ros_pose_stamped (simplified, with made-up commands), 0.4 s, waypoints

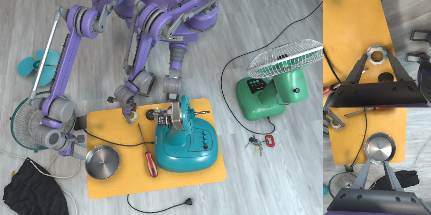R 634 -187 493, -6 25 -97, 97 23 0, 40. L 367 -74 326, 0 0 -100, -100 -8 0, 63. Camera 810 194 1548, -39 -9 -92, -22 97 0
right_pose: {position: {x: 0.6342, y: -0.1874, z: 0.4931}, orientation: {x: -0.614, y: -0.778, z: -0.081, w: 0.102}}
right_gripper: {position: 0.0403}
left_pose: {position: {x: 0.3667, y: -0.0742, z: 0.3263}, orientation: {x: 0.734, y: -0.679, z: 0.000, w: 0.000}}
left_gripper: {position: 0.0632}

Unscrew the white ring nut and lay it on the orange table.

right_pose: {position: {x: 0.6343, y: -0.1874, z: 0.4932}, orientation: {x: -0.614, y: -0.778, z: -0.081, w: 0.102}}
left_pose: {position: {x: 0.3668, y: -0.0742, z: 0.3327}, orientation: {x: 0.735, y: -0.679, z: 0.000, w: 0.001}}
left_gripper: {position: 0.0762}
